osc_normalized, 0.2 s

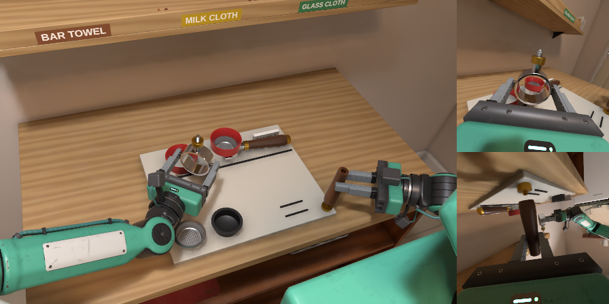R 423 -192 116, 59 79 -17, -80 59 -1, 25. L 572 92 119, 73 -68 -1, -68 -73 0, 81. Base. Camera 43 282 759, 61 -31 -73, -37 -93 8

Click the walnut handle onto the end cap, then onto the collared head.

[0.000, 0.005, 0.000, 0.000, 0.000, 0.000, 1.00, 0.000, 0.000, 0.000, 0.000, 0.000, 0.000, -0.28, 0.000, 0.000, 0.000]
